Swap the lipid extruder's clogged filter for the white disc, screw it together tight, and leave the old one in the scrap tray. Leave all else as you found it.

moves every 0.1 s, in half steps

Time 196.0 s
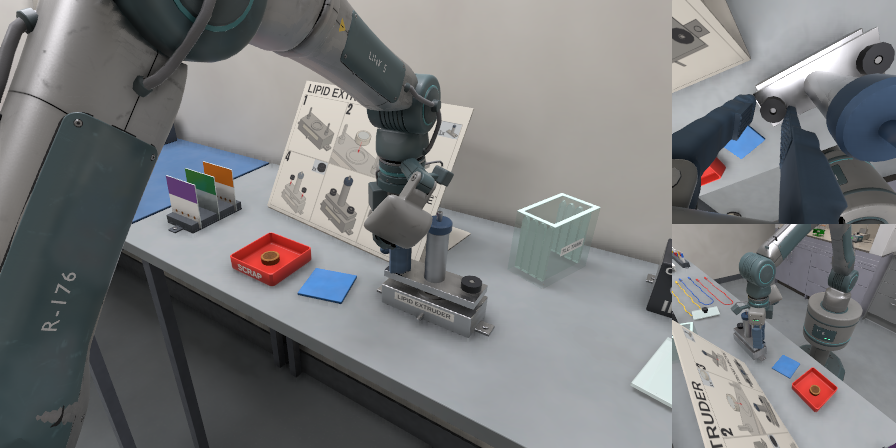C527 R516599398500600500526500403036e469494326

R508498500500428500486
R500498500500482500500
R492498502500536498500
R484498504500584500500
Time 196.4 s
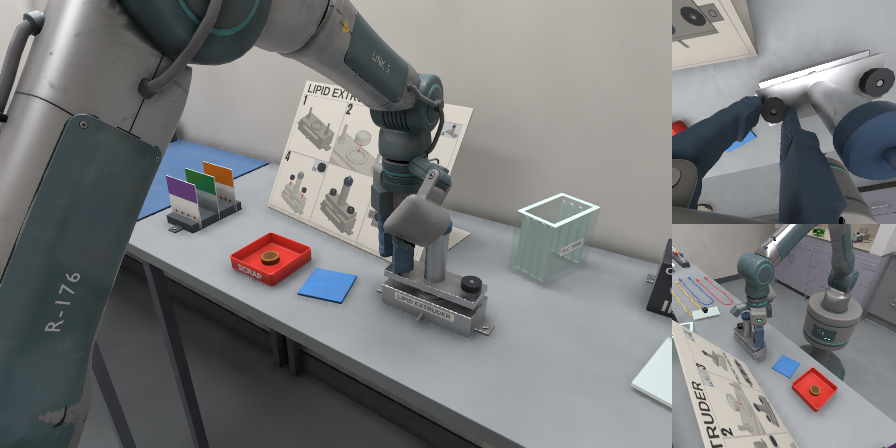C527 R517599398500600500529500404029e469495326

R482498508500612500500
R482498510500624500500
R484498514502626500490
R488498516502626500500
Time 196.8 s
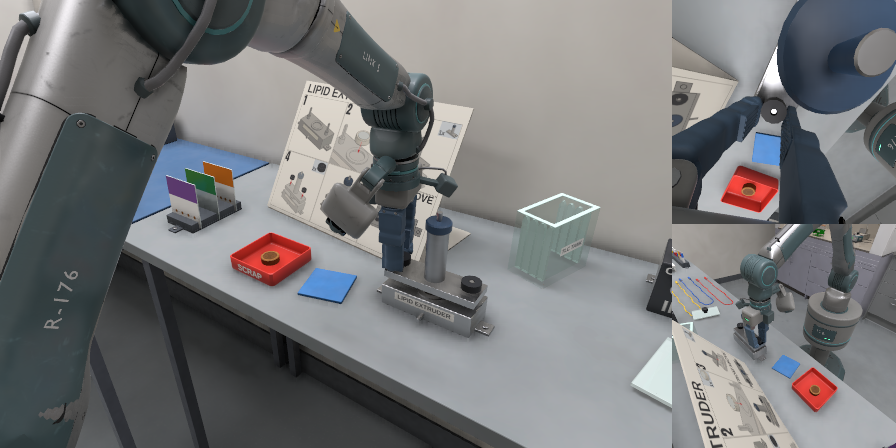C527 R514599400500600499448499415028e468495327

R492498518502626500500
R496498518502626500500
R500498518502624500500
R502498514502604498500
